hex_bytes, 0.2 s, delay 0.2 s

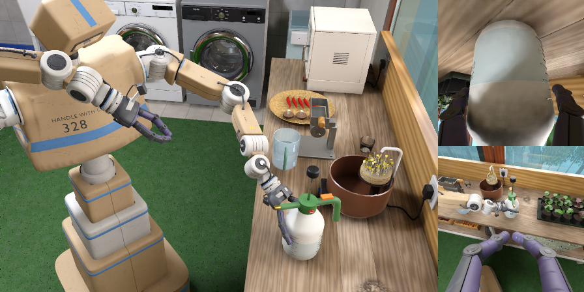R -141 626 869, 77 64 2, 2 0 -100, 3, tips 0 -10 146, 0 9 147. L 256 987 876, 60 57 -56, 69 0 73, 126, tips 0 77 145, 0 -76 146. Camera 1081, 0 61 80, 100 1 0

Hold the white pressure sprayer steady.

800800800800800800F988008008008008008008007FF8008008008000078007C080C80085280F
